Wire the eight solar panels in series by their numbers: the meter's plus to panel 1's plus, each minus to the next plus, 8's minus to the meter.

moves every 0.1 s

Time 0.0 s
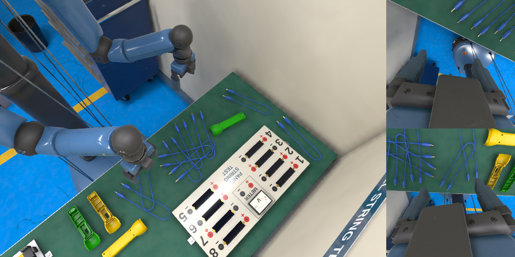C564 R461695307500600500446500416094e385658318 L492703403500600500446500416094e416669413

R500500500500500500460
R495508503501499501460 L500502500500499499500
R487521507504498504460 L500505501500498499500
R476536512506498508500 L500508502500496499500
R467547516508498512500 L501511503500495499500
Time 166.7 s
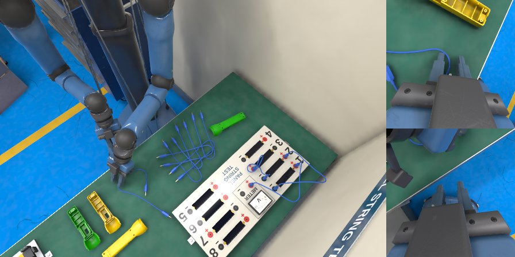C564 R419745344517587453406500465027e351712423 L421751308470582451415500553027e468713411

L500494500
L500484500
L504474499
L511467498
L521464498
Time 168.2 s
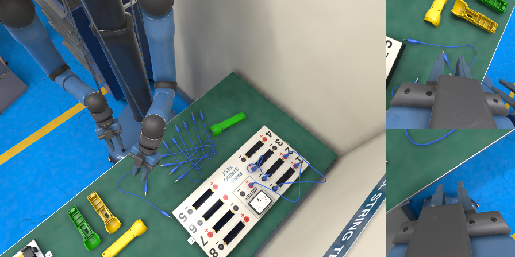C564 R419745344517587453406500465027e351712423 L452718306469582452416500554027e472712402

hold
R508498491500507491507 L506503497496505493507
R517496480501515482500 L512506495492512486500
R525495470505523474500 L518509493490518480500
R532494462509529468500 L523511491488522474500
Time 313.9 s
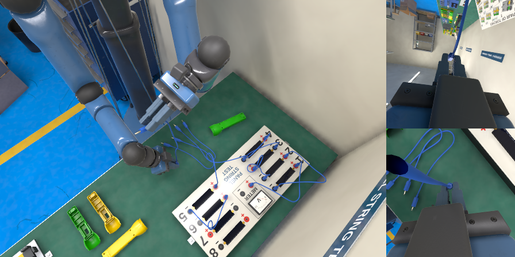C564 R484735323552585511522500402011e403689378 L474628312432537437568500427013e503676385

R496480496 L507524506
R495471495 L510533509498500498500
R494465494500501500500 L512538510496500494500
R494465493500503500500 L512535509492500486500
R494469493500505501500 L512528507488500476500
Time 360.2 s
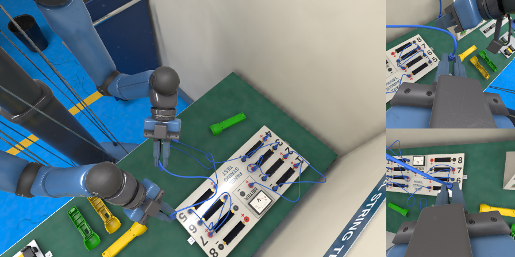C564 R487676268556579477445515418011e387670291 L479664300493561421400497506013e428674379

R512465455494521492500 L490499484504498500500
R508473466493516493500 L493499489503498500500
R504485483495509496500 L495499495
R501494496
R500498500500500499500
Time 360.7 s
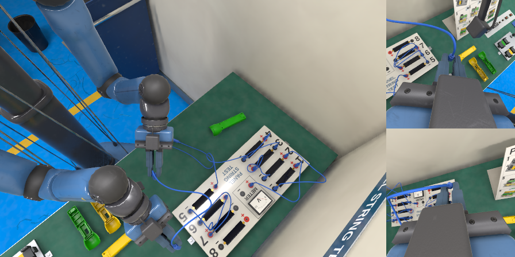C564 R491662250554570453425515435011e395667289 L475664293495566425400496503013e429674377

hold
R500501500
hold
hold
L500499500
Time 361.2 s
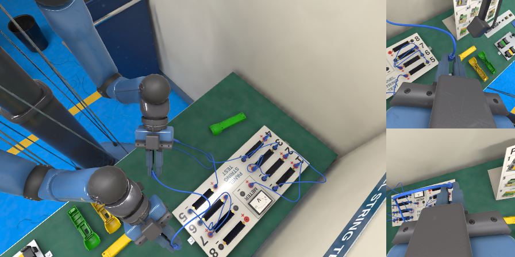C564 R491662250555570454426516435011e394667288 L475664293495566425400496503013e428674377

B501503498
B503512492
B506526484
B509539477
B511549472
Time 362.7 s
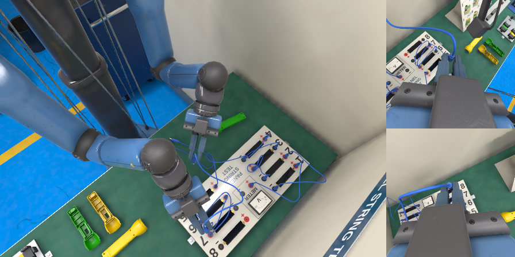C564 R509662259544570443414516452011e422667317 L502663305479566428403496524013e474674396

B500529484
B500539478
B501546474
B501551472
B501553470
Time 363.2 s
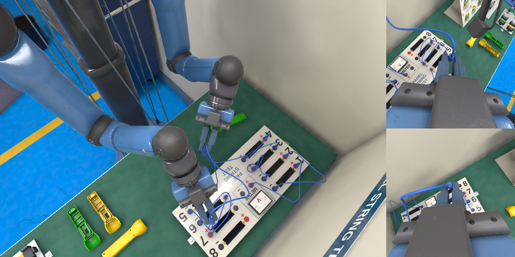C564 R514662266539569440410515460011e433667331 L512663312473566430405496532013e491674405

B501551470
B501547471
B501541475
B501534479
B501526485
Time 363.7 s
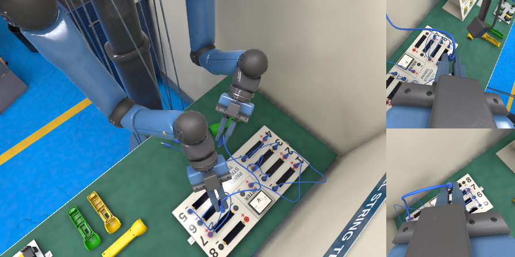C564 R521662272533570436406516469011e446667345 L523663318466566433409496542013e512674413

B500516491
hold
hold
R495499498
hold
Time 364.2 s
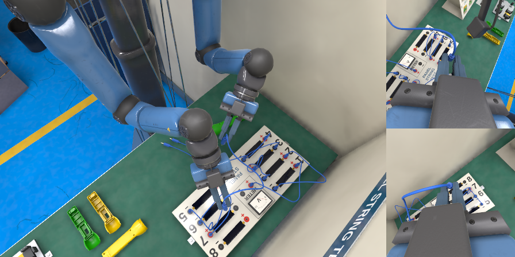C564 R521662273532570435406516471011e448667347 L524663319465566433410496543013e515674414

hold
hold
hold
hold
hold
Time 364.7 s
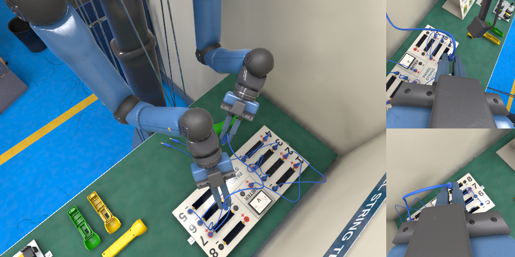C564 R522662273532570435406515471011e449667347 L525663319465566433410496543013e515674414

hold
hold
hold
R501505501e500505500 L501505501e500505500
R501513501e500514500 L501513501e500514500
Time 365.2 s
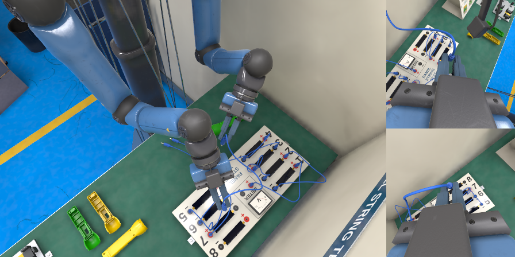C564 R522663273532570435406516471011e448668347 L524664319465566433410496543013e515675414

R500521500e500520500 L500520500e500520501
R499525499e498522501 L499525499e499521503
R499525499e498521501 L499525500e498521503
R500521500e500521500 L500522501e499520501
R500518501e501520500 L500519501e500520499
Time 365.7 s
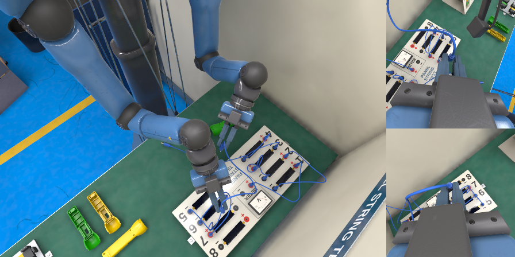C564 R521675272532570436406516471011e448679348 L524676319465566433410496543013e515686415

R500518501e501520500 L500518500e501520499
R500515500e502519499 L500515500e502520496
R500507500e503512498 Le502513496
L500501500
hold
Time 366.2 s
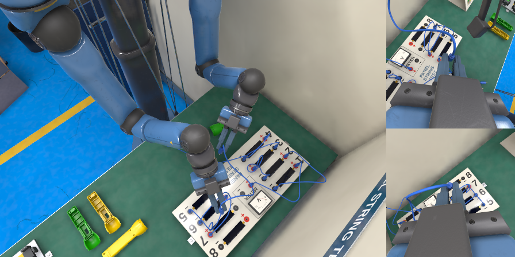C564 R522682273532570435406516471011e449687347 L524683319465566433410496543013e516694414

hold
hold
R501501494500500501500 L509504488501495500500
R503503487501500503500 L520509473501490500500
R505505479502500504500 L529513460501486500500
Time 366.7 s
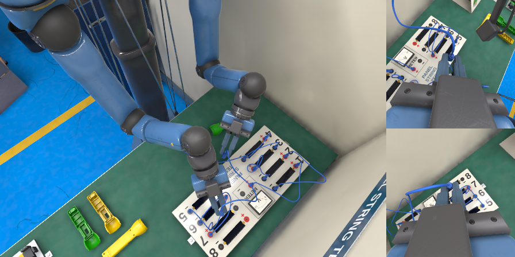C564 R522682270530570436405514471011e450686346 L528685314470566432407496537013e517693411

R506506474503500505500 L535517451502483499500
R505507474503500505500 L537521448502481498500
R504508474503499505500 L536523449502482497500
R503510476503499505500 L531527451503483496500
R501512477504499506500 L526532454504484497500
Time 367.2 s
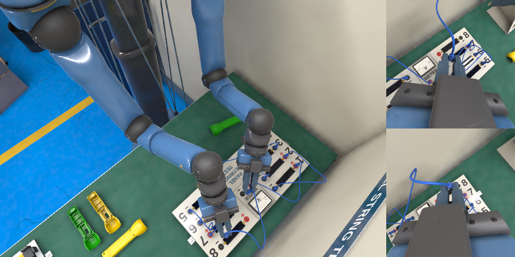C564 R525687256523577440405506471011e457680336 L547697286495570429400498505013e522689395

R501513482504498506500 L517537462504487498500
R500511486504499504500 L510540472503490499500
R500507493502499502500 L505542484502494499500
R499503498501500501500 L502542494
L500540499500499500500
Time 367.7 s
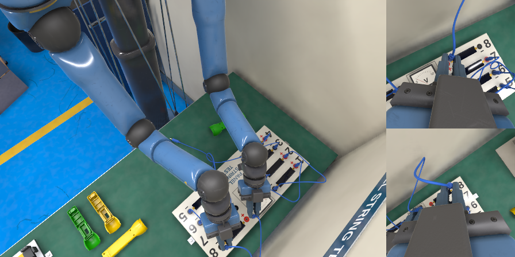C564 R525692249519582445405501469011e459676331 L553719272507574433401500490013e523686387

R500499501500500500500 L499539501
L499534502
L499526501
L500516500
L500508500
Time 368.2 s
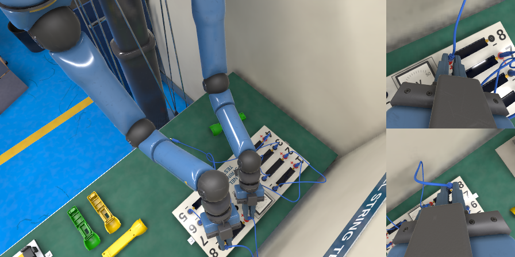C564 R525692249519582446405501469011e459676331 L552736273507574433401500489013e523686387

hold
L500500501
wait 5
L500499501
hold
hold
hold
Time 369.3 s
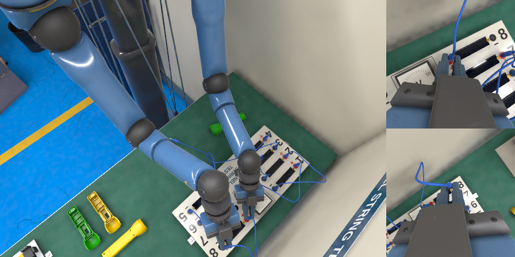C564 R525692249519582445405501469011e459676331 L552736273507574433401500489013e523686388

L500504500
L500507500
L500507500500501500500
L500506500
L500506500
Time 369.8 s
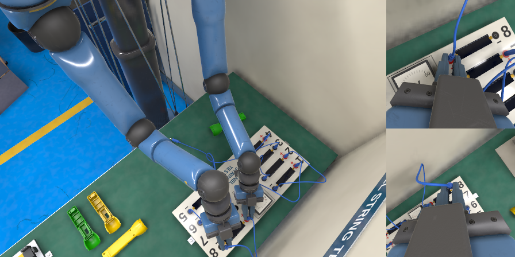C564 R525692249519582445405501469011e459676331 L552740273506574433400500490013e523686387

L500506500
L500505500501500500500
hold
hold
L500509500
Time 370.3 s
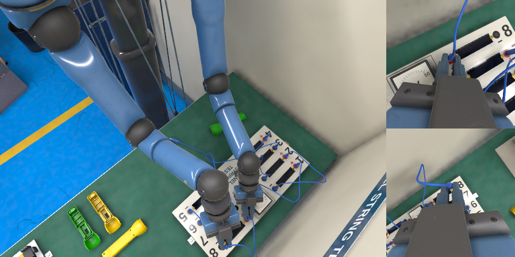C564 R525692250519582445405501469011e459676331 L552740273506574433400500490013e523686387

L500514501
L500512501
L500513502503499500500
L500514502
L499514502
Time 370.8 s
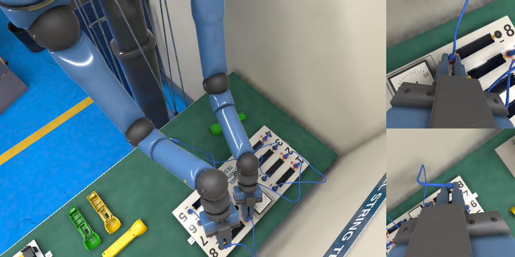C564 R524692250519582445405501469011e459676331 L552742273507573432401500489013e523685386

hold
L499514501
hold
L500513502
L500509501503501501500
L500505501502501500500
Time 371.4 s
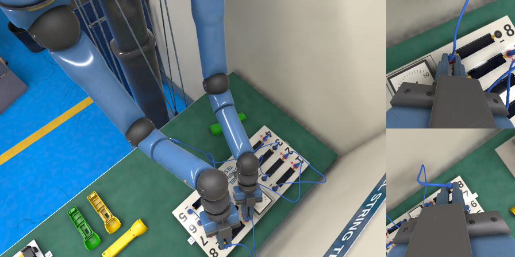C564 R525692250519582445405501469011e459676331 L552742273507573432401500490013e523686387

L500504501501500500500
hold
hold
hold
L500506501
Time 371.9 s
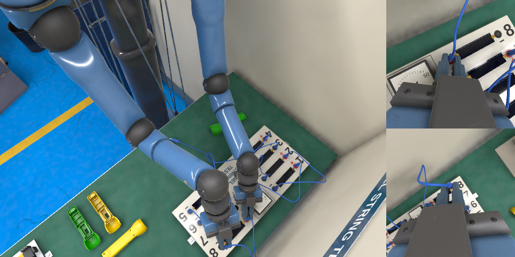C564 R525692250519582445405501469011e459676331 L552742273507573432401500490013e523686387

L500508501500501500500
L500510501
L500512501501500501500
L500513501503500500500
L499513501504500499500
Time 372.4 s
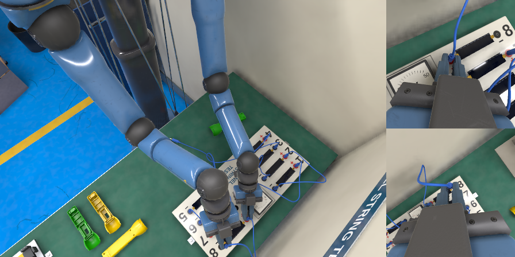C564 R524692250519581445405501469011e459676331 L552742273507571430400500491013e523686387

L500513500505500500500
L500511500504500502500
hold
L500509501502500500500
L500505501501500500500
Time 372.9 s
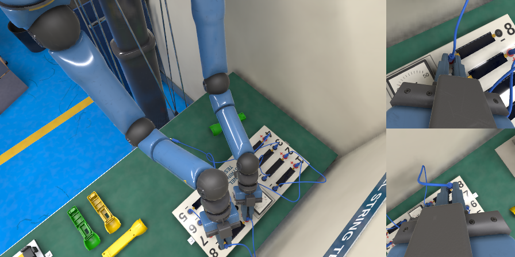C564 R525692250519582445405501469011e459676331 L552743273507573432400500491013e523686387

L500501500500500500500
L500500500
hold
R500499501
hold
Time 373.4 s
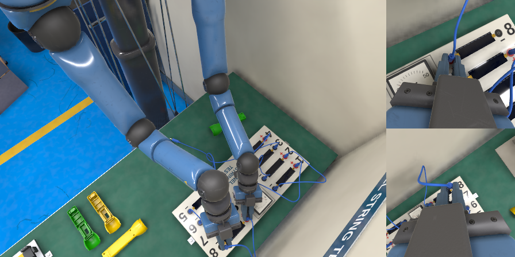C564 R525692250519582445405501469011e459676331 L552743273507572431400500491013e523686387

L500500500500500500515
hold
hold
hold
hold
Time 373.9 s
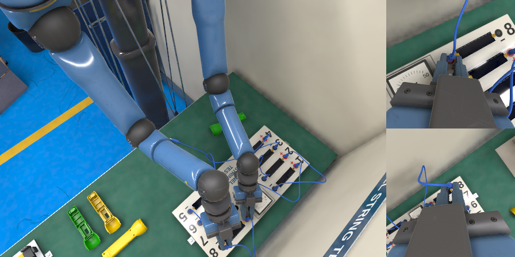C564 R525692249519582445405501469011e459676331 L552743273507572431400500491025e523686387

hold
L500498501
L500489502
L500477504
L499464507
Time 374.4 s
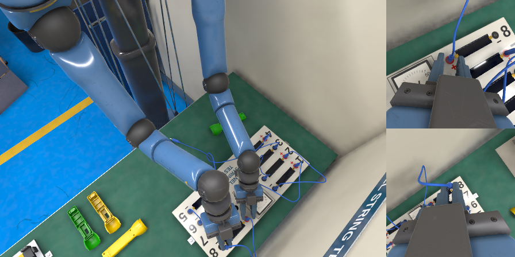C564 R525692249519582446405501469011e459676331 L553738273507572431400500491028e523687389

R500499501 L499456508500500501500
R503498503500501499500 L501453507500498504500
R507497505500502498500 L503454506499495509500
R513496510500505497500 L507455503498490518500
R519496516500507496500 L510456501498486528500
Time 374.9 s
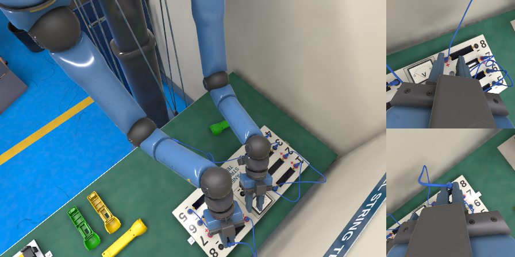C564 R528691252519581445404504473011e461675332 L554713277501572431403485483028e524687390

R523497521500509495500 L513458500499483535500
R524500524501510495500 L514460501499483539500
R523505526502510496500 L514462503501484541500
R520508526502510497500 L514463505503485541500
R517513528502510498500 L513462506505486541500
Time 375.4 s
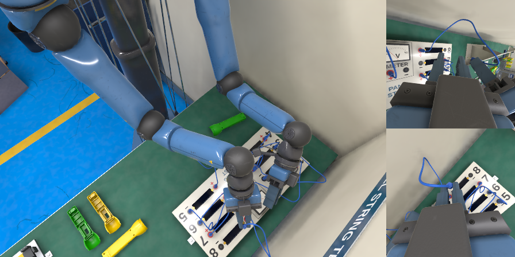C564 R540692265515581443401512491011e468673337 L561691278473564428447428456028e536681384

R514518530503510499500 L512462508506487541500
R512524533502511503500 L512460510507488539500
R511530533501511506500 L511460510508490536500
R506535529500509508500 L509466509507492529500
R501537521499507507500 L506476507505494520500
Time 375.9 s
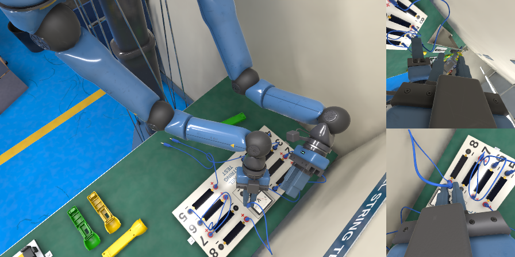C564 R547707281498583444401505511011e475671344 L568670283449546427513420441028e548674381

R497538511499504504500 L502486503503497510500
R495538503500502502500 L499494501501499504500
R493539499
R493538498
R495533499
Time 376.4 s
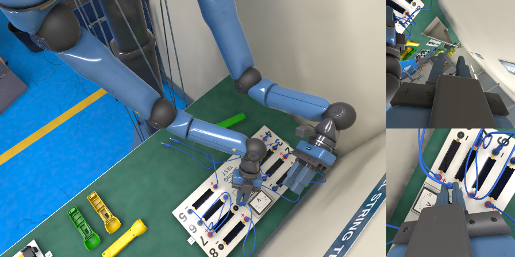C564 R544729284491582443401500516011e475671346 L568666284447543427523424439028e550674381

R497525499
R498515500
R498507500
R499503500
hold
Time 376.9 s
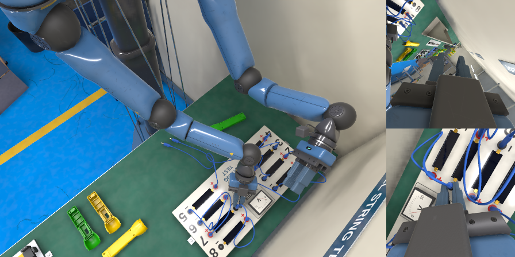C564 R543737284491582443401501516011e475671345 L568667284447543427523424439028e550674381

R500499500
hold
hold
R500502500501500500500
R500505500502500500500
R500506500502500500500
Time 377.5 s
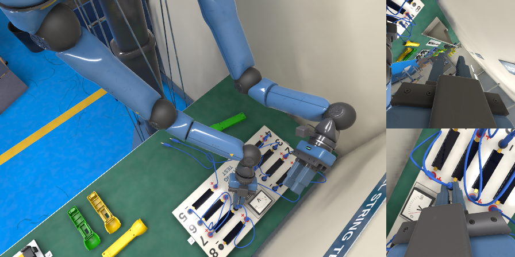C564 R543738283492583445401500516011e476670345 L568667284447543427523424439028e550674381

R500506500
R500506500
R500507500
hold
R500503500501499499500
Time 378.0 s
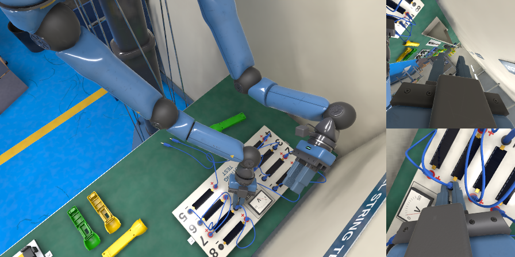C564 R543741283491583445401500516011e477668344 L568666284447543427523424439028e550674381

hold
hold
R500508500
R499513500
R500511500501500500500 L501500499
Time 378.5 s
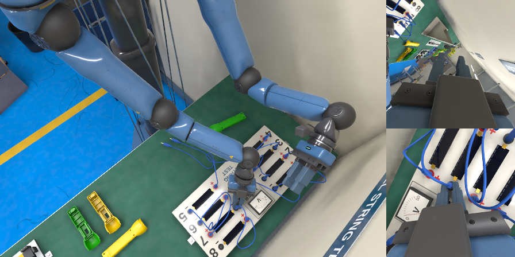C564 R543742283492583445401501515011e477668344 L568666284447543427523424439028e550674381

R500512500
R500512501
R499511501
R499509500
hold
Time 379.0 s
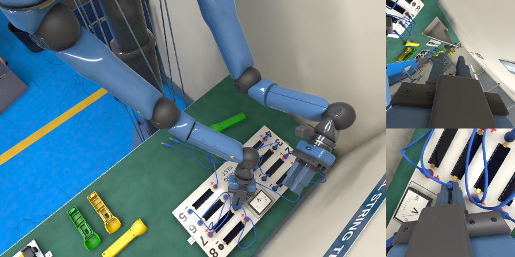C564 R543743283492583445401501516011e479667343 L568666284447543427523424439028e550674381

hold
R499508500
R500504500
R500499500501499500500
R500498500500500500500
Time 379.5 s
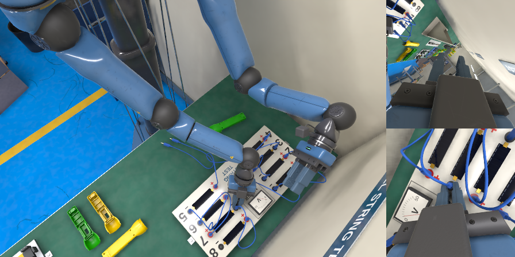C564 R543743283492583445401500515011e478668344 L568667284447543427523424439028e550674381

hold
hold
hold
R500498500500500500516
hold
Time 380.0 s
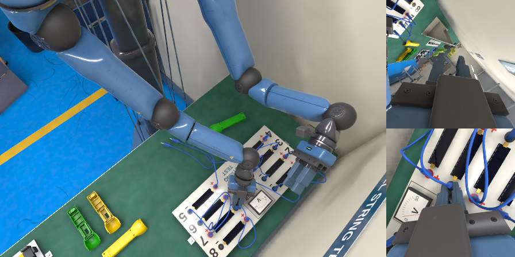C564 R543743283492584446401500516011e478668344 L568667284447543427523424439028e550674381

hold
hold
R499499501499500500503 L500500501500500500507
R500489502
R501477503
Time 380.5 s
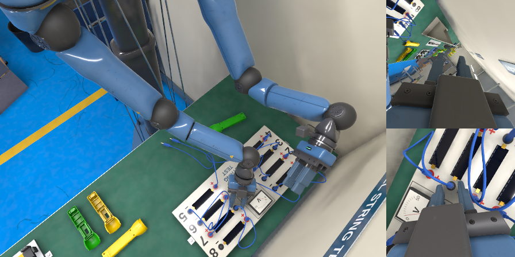C564 R543740284492583445401501516030e477669344 L568667284447543427523424439035e550674381

R501465505
R501456507 L499499500
R501452510
R501451512
R501451516 L499500501
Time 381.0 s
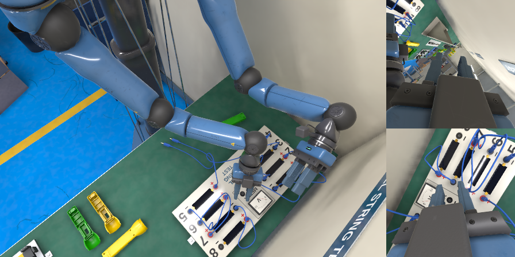C564 R544717288492583445401501515030e474673348 L568666284447543427523424439035e550674381

R500452520500500500500 L495502502501501500500
R494457521500500499500 L485507506502502502500
R486465518501501497500 L474513512503503503500
R476475512501502495500 L460519519505505504500
R467483506501501494500 L450522524506507504500
